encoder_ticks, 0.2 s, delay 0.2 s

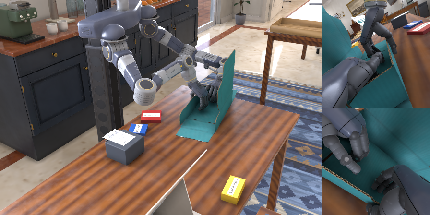R joints 35 69 -89 105 45 -89 73, 455 -92 788, -20 2 -98, 98 -7 -21, 31, tips 15 23 124, 22 69 125, 4 69 125, -12 70 121, -28 72 109. L joints 29 54 -69 61 109 -71 -67, 502 7 770, -19 -41 -89, -11 91 -39, 0, tips 60 -93 84, 23 -58 116, 5 -61 121, -12 -57 115, -31 -56 103. Torso joints 461. Base. Camera 820 -1569 1596, -31 82 -48, 94 34 -3
2445,2830,1031,3247,2566,1040,2874,31,15,23,124,22,69,125,4,69,125,-12,70,121,-28,72,109,2376,2660,1267,2746,3289,1237,1290,0,60,-93,84,23,-58,116,5,-61,121,-12,-57,115,-31,-56,103,461,0,0,2048

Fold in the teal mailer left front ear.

2447,2829,1032,3258,2566,1032,2880,27,15,26,123,22,68,125,4,69,125,-13,69,122,-28,72,109,2367,2652,1263,2723,3284,1232,1274,0,60,-93,84,23,-58,116,5,-60,123,-12,-56,117,-32,-56,103,460,0,0,2048
